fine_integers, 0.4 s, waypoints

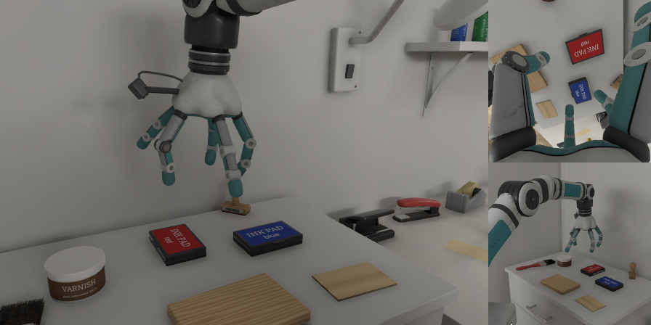R 382 645 1028, 4 11 -99, 89 -46 -2, 99, tips 0 -61 147, 112 -36 130, 33 45 147, -33 45 147, -112 -36 130. Camera -162 411 1202, 92 28 -27, 29 -96 0
38246,64498,102796,-26160,-15924,-1439,9854,0,-6095,14710,11167,-3622,12970,3267,4479,14684,-3268,4475,14685,-11165,-3622,12971

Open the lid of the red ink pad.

41607,70296,91758,-28454,-11565,-2026,9815,0,-5695,14710,11328,-3645,12875,3367,4579,14684,-3368,4675,14685,-11325,-3646,12877
